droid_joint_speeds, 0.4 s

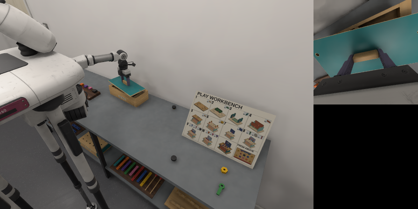R joints -64 102 95 87 77 86 -10, 773 198 965, -1 1 -100, -22 -98 0, 70. Torso joints 655. Base. Camera -51 -714 1651, 64 47 -61, 58 -81 -3

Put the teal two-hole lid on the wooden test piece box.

[0.08, -0.01, 0.03, -0.13, -0.02, -0.01, -0.26, 0.44, 0.000, 0.000, 0.000, 0.000]
